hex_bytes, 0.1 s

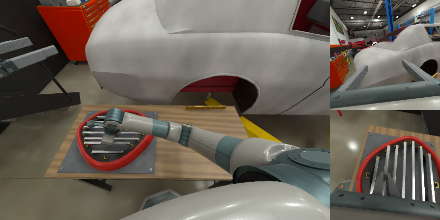R -320 646 294, -45 89 1, 1 0 100, 12. L -429 188 435, 43 7 90, 90 1 -43, 128. Base. Camera 733, 0 77 63, 100 0 0

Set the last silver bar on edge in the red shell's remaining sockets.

7EB7FB82C800800800FFC800800800800800800000800800800
